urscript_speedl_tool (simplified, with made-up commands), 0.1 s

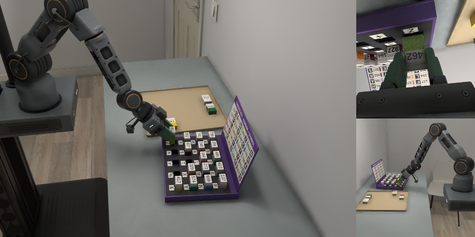R -24 723 914, 68 74 5, -7 0 100, 33. Base. Camera 804, 1 59 81, 100 -2 0

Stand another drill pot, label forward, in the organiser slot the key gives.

speedl(in_tool([-0.006, -0.006, 0.020, -0.04, -0.11, 0.04]), a=5)
rq_move(175)
set_base([0.000, 0.000, 0.00])
